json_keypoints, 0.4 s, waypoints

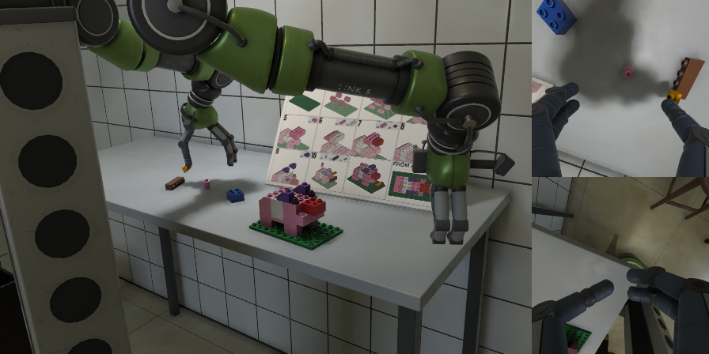R 367 -297 817, 0 0 -100, -66 -75 0, 14, tips 0 -16 129, 12 15 130, -12 15 130. L 301 354 808, 14 -1 -99, -64 76 -10, 103, tips 0 61 145, 12 -59 147, -12 -59 147. Base. Camera -187 -724 1138, 49 81 -31, 85 -53 -6
{"right": {"points": [366.8, -297.1, 936.5, 378.0, -283.9, 816.6, 355.8, -309.3, 816.4], "thumb": [0.0, -15.8, 129.2], "index": [11.5, 15.3, 130.5], "middle": [-11.5, 14.7, 130.5]}, "left": {"points": [284.7, 355.6, 927.2, 262.1, 401.0, 802.2, 340.4, 306.9, 814.4], "thumb": [0.0, 61.1, 145.5], "index": [11.5, -58.8, 147.1], "middle": [-11.5, -59.4, 146.7]}, "base": [0.0, 0.0, 0.000]}

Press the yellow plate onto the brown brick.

{"right": {"points": [366.7, -298.1, 936.2, 377.7, -285.0, 816.3, 355.7, -310.1, 816.2], "thumb": [0.0, -14.9, 129.2], "index": [11.5, 15.2, 130.5], "middle": [-11.5, 14.6, 130.4]}, "left": {"points": [308.7, 366.4, 913.8, 312.1, 425.5, 792.5, 392.7, 334.3, 813.1], "thumb": [0.0, 60.1, 145.5], "index": [11.5, -59.1, 147.0], "middle": [-11.5, -59.4, 147.0]}, "base": [0.0, 0.1, 0.000]}
